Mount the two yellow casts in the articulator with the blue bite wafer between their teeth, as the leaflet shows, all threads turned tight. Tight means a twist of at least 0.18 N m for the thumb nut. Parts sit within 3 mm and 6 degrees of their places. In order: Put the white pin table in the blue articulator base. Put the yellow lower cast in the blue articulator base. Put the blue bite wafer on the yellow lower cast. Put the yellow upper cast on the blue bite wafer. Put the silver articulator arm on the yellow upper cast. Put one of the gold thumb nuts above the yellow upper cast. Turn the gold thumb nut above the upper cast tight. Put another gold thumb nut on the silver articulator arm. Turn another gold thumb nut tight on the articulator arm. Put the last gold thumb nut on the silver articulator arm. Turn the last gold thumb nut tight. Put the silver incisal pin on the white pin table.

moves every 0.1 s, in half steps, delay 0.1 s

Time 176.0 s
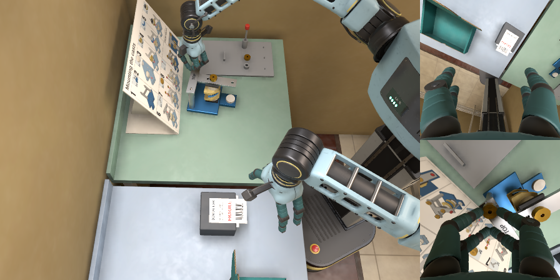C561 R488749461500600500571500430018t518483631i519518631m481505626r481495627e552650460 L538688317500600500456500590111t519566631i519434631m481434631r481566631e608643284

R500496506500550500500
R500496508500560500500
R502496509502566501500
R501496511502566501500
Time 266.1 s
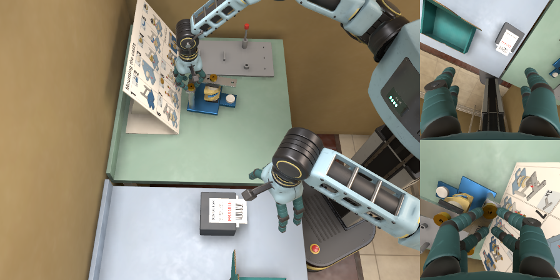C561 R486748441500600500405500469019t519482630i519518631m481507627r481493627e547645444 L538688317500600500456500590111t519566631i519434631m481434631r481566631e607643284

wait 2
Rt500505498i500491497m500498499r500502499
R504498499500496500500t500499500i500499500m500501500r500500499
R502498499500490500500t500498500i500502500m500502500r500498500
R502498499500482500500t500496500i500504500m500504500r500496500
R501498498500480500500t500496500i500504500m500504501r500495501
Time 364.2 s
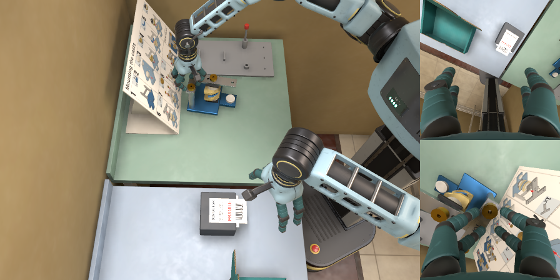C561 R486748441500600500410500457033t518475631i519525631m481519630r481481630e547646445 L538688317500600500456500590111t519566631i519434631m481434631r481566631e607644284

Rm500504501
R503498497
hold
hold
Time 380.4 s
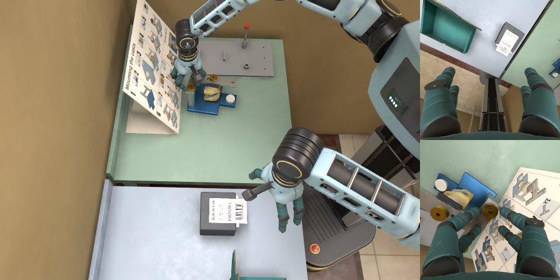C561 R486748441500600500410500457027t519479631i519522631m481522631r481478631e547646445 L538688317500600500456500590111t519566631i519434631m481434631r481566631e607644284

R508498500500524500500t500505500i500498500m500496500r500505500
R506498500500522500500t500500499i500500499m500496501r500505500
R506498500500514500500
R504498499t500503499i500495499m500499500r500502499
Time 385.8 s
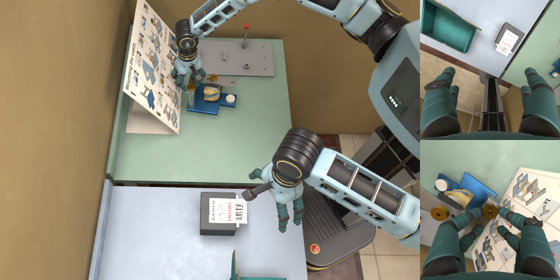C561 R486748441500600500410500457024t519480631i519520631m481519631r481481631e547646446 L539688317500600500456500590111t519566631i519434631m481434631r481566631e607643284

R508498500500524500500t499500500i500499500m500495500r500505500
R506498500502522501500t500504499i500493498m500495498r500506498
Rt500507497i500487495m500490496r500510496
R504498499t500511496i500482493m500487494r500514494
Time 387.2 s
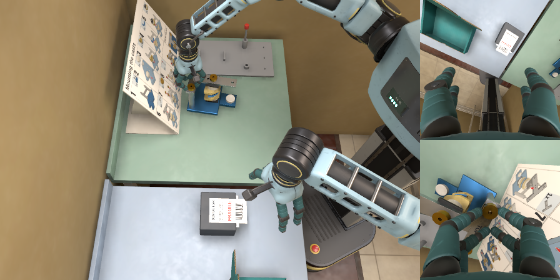C561 R486748441500600500408500462025t518479631i519521631m481509627r481491627e547646445 L539688317500600500456500590111t519566631i519434631m481434631r481566631e607643284

Rt500498500i500502500m500511503r500488503
Rm500508502r500492502
Rm500505501r500495501
hold
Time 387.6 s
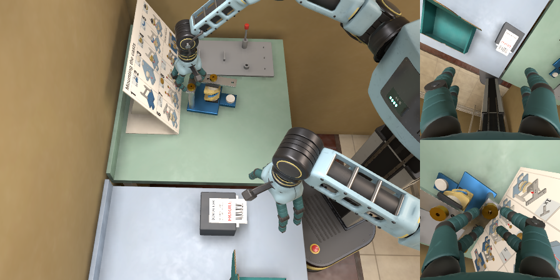C561 R486748441500600500411500455032t518476631i519524631m481521630r481479630e547646445 L538688317500600500456500590111t519566631i519434631m481434631r481566631e607643284

Rm500502501
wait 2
R504496499500502500500t500509500i500494499m500495500r500504500
R504496499500506500500i500494500
R506496500500516500500t500504500m500495500
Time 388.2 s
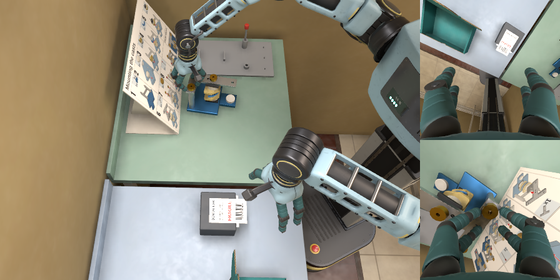C561 R486748441500600500410500456023t518481631i519521631m481520631r481479631e547646445 L539688317500600500456500590111t519566631i519434631m481434631r481566631e607643284

R506496500500524500500t500499500i500498500m500495500r500504500
R506498500500522500500i500501500m500496500r500504501
R504498499500514500500
R504498499t500503499i500495498m500497499r500502499
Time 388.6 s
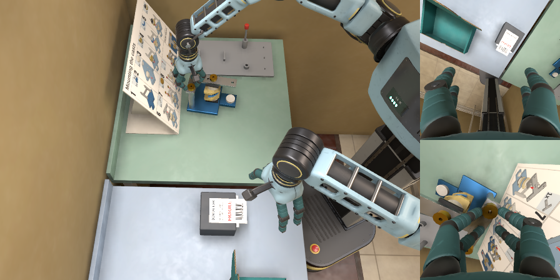C561 R486748441500600500406500467024t518480631i519521631m481516631r481483631e547645445 L539688317500600500456500590111t519566631i519434631m481434631r481566631e607643284

Rt500508498i500488497m500492497r500507497
Rt500512496i500482494m500486494r500513494
Ri500483494m500486494r500513495
Rt500512496i500482494
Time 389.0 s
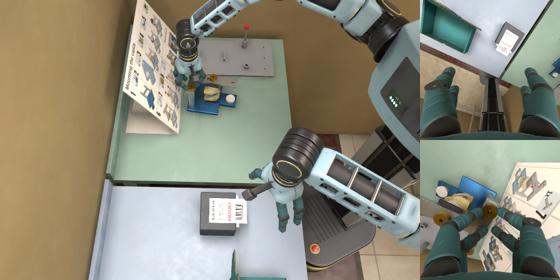C561 R486748441500600500405500468020t518482631i519518631m481507628r481491628e547645445 L539688317500600500456500590111t519566631i519434631m481434631r481566631e607643284

hold
Rm500495498
Rt500508497i500487495m500496498r500504498
Rt500503499i500495498m500499499r500501499
R502498499500496500500t500499500i500501500m500501500r500499500
R502498499500490500500t500497500i500503500m500503500r500497500
R501498498500482500500t500495500i500505500m500505500r500495500
R501498498500480500500t500494500i500506500m500512502r500489502
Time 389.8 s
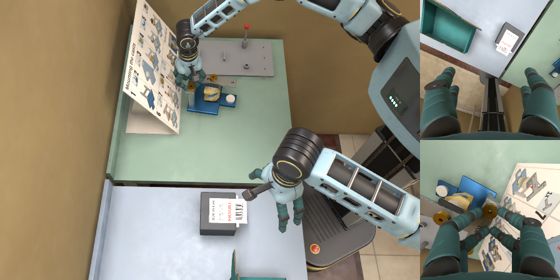C561 R486748441500600500406500465024t518480631i519520631m481507627r481491628e547646445 L539688317500600500456500590111t519566631i519434631m481434631r481566631e607643284

R501498498500480500500t500496500i500504500m500513503r500488503
Rt500499500i500501500m500512503r500490503
Rr500493502
R502496499499498502500m500505501
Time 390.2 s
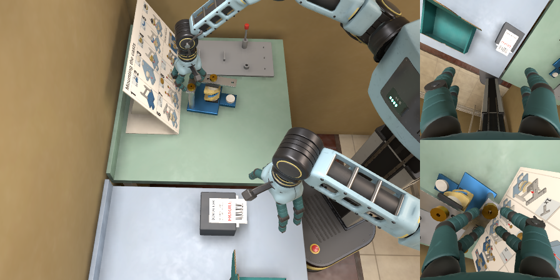C561 R486748441500600500410500456033t518475631i519525631m481519630r481481630e547646445 L538688317500600500456500590111t519566631i519434631m481434631r481566631e607643284

Rm500503501
Rr500498500
R504498499
hold
Rt500505500i500495500m500495500r500504500
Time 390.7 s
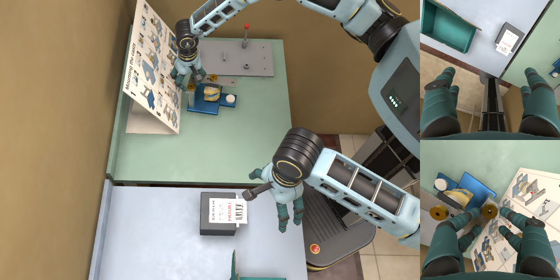C561 R485748441500600500411500455032t518476631i519524631m481524631r481476631e547646445 L539688317500600500456500590111t519566631i519434631m481434631r481566631e607643284

R504498499500502500500
R506498500500508500500i500495500
R506498500500516500500t500505500i500495500m500495500r500504500
R508498500500524500500t500499500i500499500m500495500r500504500
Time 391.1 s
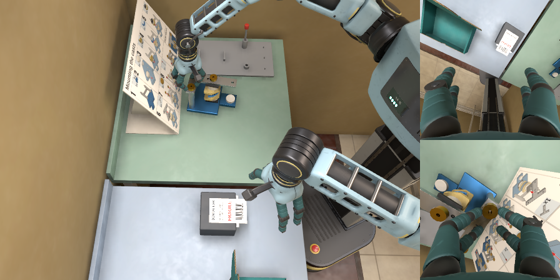C561 R486748441500600500409500459023t518481631i519520631m481519631r481480631e547646445 L539688317500600500456500590111t519566631i519434631m481434631r481566631e607643284

R506498500500522500500t500499500r500504500
R506498500500516500500t500501500i500497499m500499500r500501500
Rt500507498i500490497m500494498r500505498
Rt500511497i500484495m500489496r500511496
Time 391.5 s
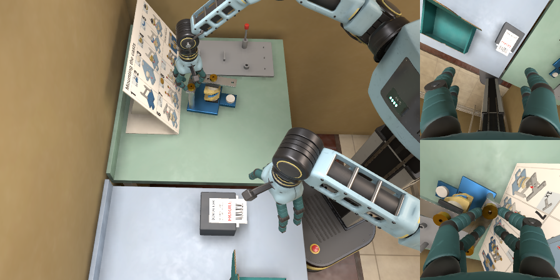C561 R486748441500600500405500469022t518481631i519519631m481515631r481484630e547645445 L538688317500600500456500590111t519566631i519434631m481434631r481566631e607643284

Rt500512496i500482493m500486494r500514494
Ri500482493
Rt500511496i500481493r500507497
Rr500505498
hold
Rt500508497i500486495m500496498r500504499
R502498499502498501500t500503499i500495498m500499499r500501499
R502498499502494501500t500499500i500501500m500501500r500499500
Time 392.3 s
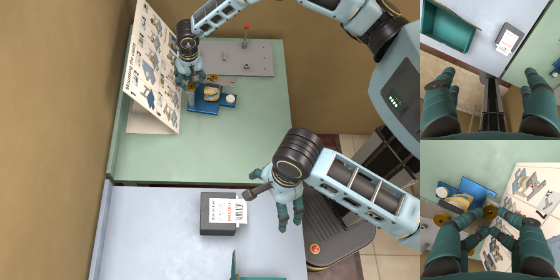C561 R486748441500600500405500469019t518482631i519518631m481506627r481493627e547645445 L538688317500600500456500590111t519566631i519434631m481434631r481566631e607643284

R502498499500488500500t500497500i500503500m500503500r500497500
R501498498500484500500t500495500i500505500m500505500r500495500
R501498498500482500500t500494500i500506500m500512502r500489502
R501498498500482500500t500497500i500503500m500513503r500488503
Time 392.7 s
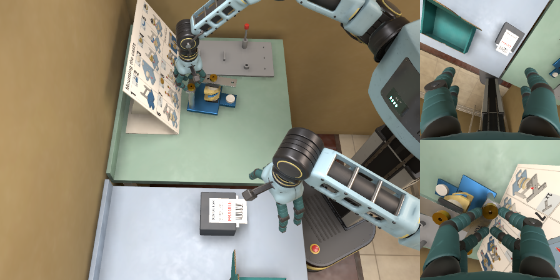C561 R486748441500600500407500462027t518478631i519522631m481509627r481490627e547646445 L539688317500600500456500590111t519566631i519434631m481434631r481566631e607643284

Rm500512503r500490503
Rr500493502
R504496499500498500500m500505501
Ri500499500r500497501
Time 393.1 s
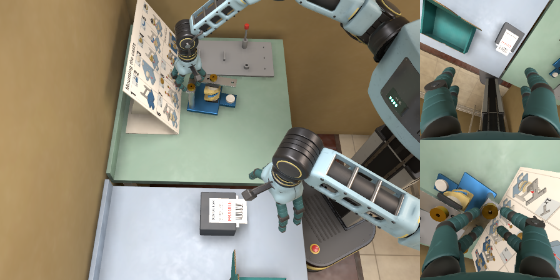C561 R486748441500600500410500456032t518476631i519525631m481522630r481479630e547646445 L539688317500600500456500590111t519566631i519434631m481434631r481566631e607643284

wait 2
R502498499500502500500t500504500i500494499m500496500r500504500
R504498499500508500500i500494500r500505500
R506498500500516500500t500504500
R508498500500524500500t500504500i500495500m500496500r500505500
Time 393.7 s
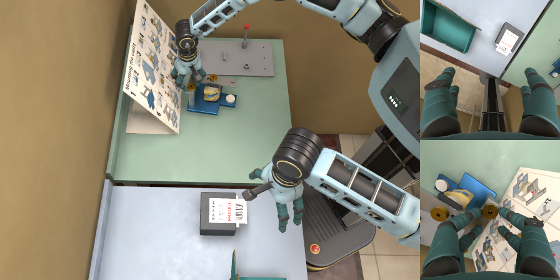C561 R486748441500600500410500457025t518479631i519521631m481521631r481479631e547646445 L539688317500600500456500590111t519566631i519434631m481434631r481566631e607643284

R508498500500522500500t500504500i500501500m500496501r500505500
Rt500499500
Rt500501500i500498499m500499500r500501500
Rt500504499i500490497m500495498r500505498
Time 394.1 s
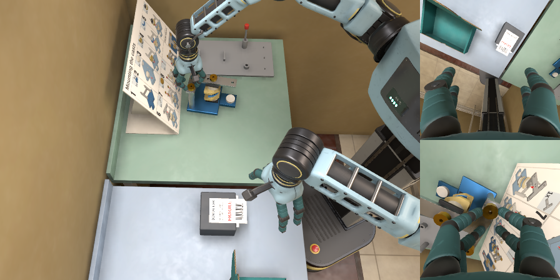C561 R486748441500600500405500469024t518481631i519521632m481517631r481485631e547645445 L539688317500600500456500590111t519566631i519434631m481434631r481566631e607643284

Rt500509497i500484495m500490495r500511495
Rt500511496i500481493m500486494r500515494
Rr500511495
Rt500511496i500482493r500507497
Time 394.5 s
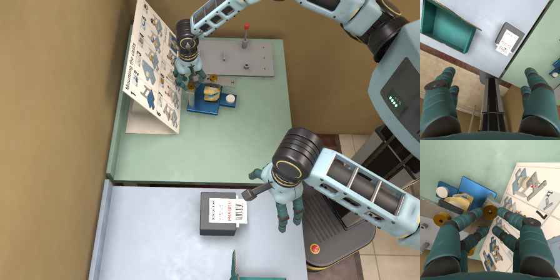C561 R486749441500600500405500469019t518482631i519518631m481508627r481494627e547645444 L538688317500600500456500590111t519566631i519434631m481434631r481566631e607643284

Rm500495498r500505498
Rt500508498i500486496m500496499r500504499
Rt500503500i500495499m500499500r500501500
R502496499502496501500t500499500i500501500m500501500r500499500
R502496499502490501500t500497500i500503500m500503500r500497500
R501498498500482500500t500495500i500505500m500505500r500495500
R501498498499480502500t500494500i500505499m500510502r500488502
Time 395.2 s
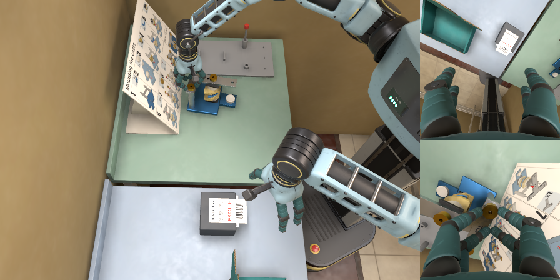C561 R486748441500600501406500466024t518480631i519521632m481509628r481493627e547645444 L539688317500600500456500590111t519566631i519434631m481434631r481566631e607643284

R501498498499480502500t500497500i500503500m500511503r500487503
Ri500501500m500510503r500488503
R503498497500494500500m500507502r500492502
Rm500505501r500495501
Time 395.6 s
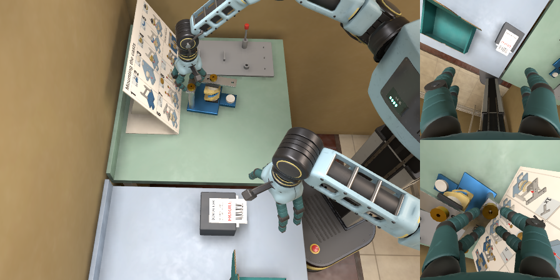C561 R486748441500600500410500456032t518476631i519525631m481519630r481482630e547646445 L538688317500600500456500590111t519566631i519434631m481434631r481566631e607643284

hold
hold
hold
R504496501500502500500t500505500i500494500m500496500r500504500
R504496501500506500500e501506504
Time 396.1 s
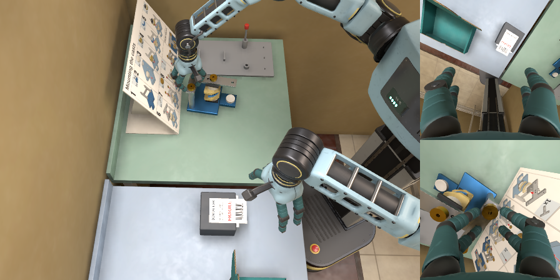C561 R486748441500600500410500456030t518477631i519524631m481523631r481477631e547646445 L539688317500600500456500590111t519566631i519434631m481434631r481566631e607643284

R506496502500516500500t500505500i500494500m500495500r500504500
R506498500500524500500t500505500i500494500m500495500r500504500
R506498500500522500500t501500500i500499499m500496500r500504500
R506498500500516500500t500499500m500496500r500504500
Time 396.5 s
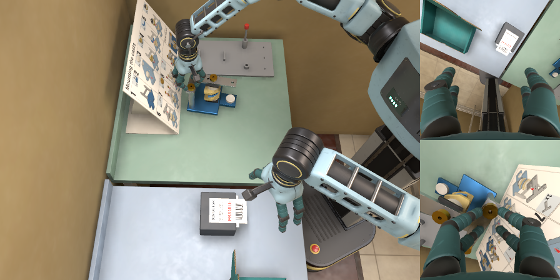C561 R486748441500600500406500466022t518481632i519520632m481517631r481482631e547646445 L539688317500600500456500590111t519566631i519434631m481434631r481566631e607643284

Rt500504499i500492498m500496499r500504499
Rt500509497i500485495m500491496r500509496
Rt500513496i500481493m500486494r500513494
R504496499
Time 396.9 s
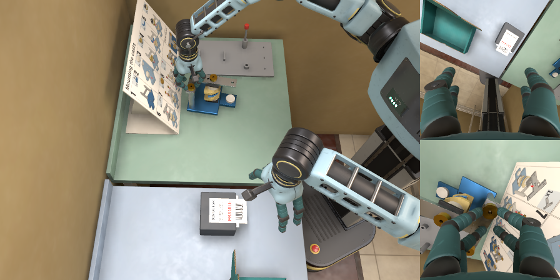C561 R486748441500600500405500470020t519482631i519518631m481512629r481488629e547645445 L538688317500600500456500590111t519566631i519434631m481434631r481566631e607643284

Rt500512496i500481493
Rr500504499
hold
Rt500508497i500486495m500497499r500503499
R502496499500498500500t500503499i500495498m500499499r500501499
R502496499500494500500t500499500i500501500m500501500r500499500
R502496499500488500500t500497500i500503500m500503500r500497500
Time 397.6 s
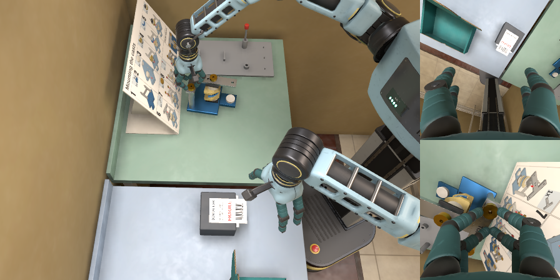C561 R486748441500600500405500469020t519482631i519519631m481506627r481493627e547645445 L538688317500600500456500590111t519566631i519434631m481434631r481566631e608643284

R501496498500484500500t500495500i500505500m500505500r500495500
R501498498500482500500t500494500i500506500m500512502r500489502
R501498498500482500500t500496500i500503500m500513503r500488503
Rt500499500m500511503r500489503
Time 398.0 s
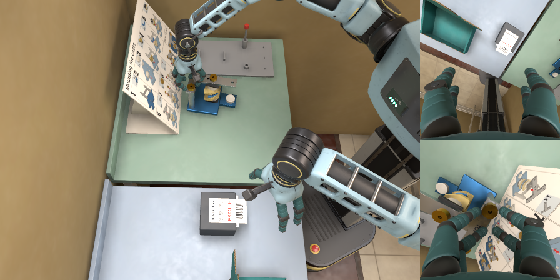C561 R486748441500600500408500460031t519476631i519524631m481513628r481486628e547646445 L539688317500600500456500590111t519566631i519434631m481434631r481566631e607643284

R502498499499494502500i500499500m500507503
Rm500504502
Rm500503501r500498501
Rr500498501
